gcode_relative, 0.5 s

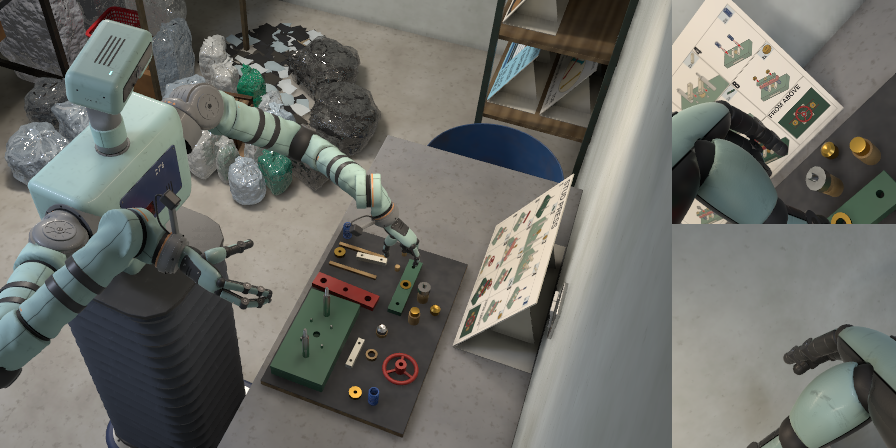R 464 -220 662, 65 71 -28, 71 -69 -9, 81, tips 13 -10 103, 18 89 104, 3 90 105. L 536 271 186, -1 -1 -100, -100 -8 1, 38, tips 13 -4 105, 13 -74 106, 5 -37 63. Base. Camera 892 -830 1608, -29 60 -75, 90 44 1

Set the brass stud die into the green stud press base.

T2 G91 G1 X66.9 Y4.4 Z-71.7 A0.0 B0.0 C0.0 S22.2
T2 M100 (thumb) 0.4 -7.8 -0.3
T2 M100 (index) 0.5 12.2 -0.8
T2 M100 (middle) -0.1 -0.2 -1.1
